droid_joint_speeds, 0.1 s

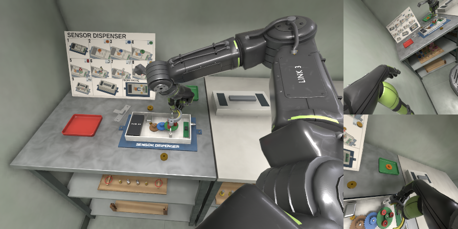R joints 111 53 -122 113 70 -97 135, 451 -336 905, 1 1 -100, 24 -97 -1, 5, tips 15 37 124, 24 56 125, 6 57 125, -10 41 57, -21 40 52. L joints -18 69 71 122 107 -107 -7, 268 415 1075, 0 0 -100, -85 53 0, 96, tips 15 12 123, 21 -106 124, 4 -106 125, -13 -107 122, -28 -104 102. Torso joints 368. Base. Head -36 45. Camera 87 -46 1339, 57 -41 -71, -59 -81 0

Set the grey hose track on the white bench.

[0.32, 0.60, -0.30, 0.36, -0.21, 0.03, -0.24, 1.00, 0.000, 0.000, 0.000, 0.000, 0.000, 0.000, 0.000, 0.000, 0.000, 0.000, 0.000, 0.000, -0.005, 0.013, -0.011, -0.01, -0.02, -0.01, 0.01, -0.01, 0.01, -0.01, 0.00, 0.000, 0.000, 0.000, 0.000, 0.000, 0.000, 0.000, 0.000, 0.000, 0.000, 0.000, 0.000, 0.000, 0.000, 0.000, 0.006, 0.000, 0.000, 0.00, 0.00, 0.00]
